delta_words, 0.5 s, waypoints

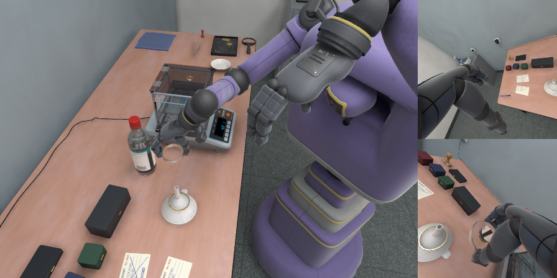R -107 628 547, 0 100 0, -100 0 2, 62, tips 16 1 105, 26 79 106, 7 79 106. L 113 281 311, 0 100 0, 82 0 57, 83, tips 17 11 104, 26 -92 107, 7 -92 107. Camera 820, 0 72 69, 100 0 0

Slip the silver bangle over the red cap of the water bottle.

R left 106 up 87 away 60 ccw 18 close 15t500507500i500496500m500498500 L right 0 tipaway 0
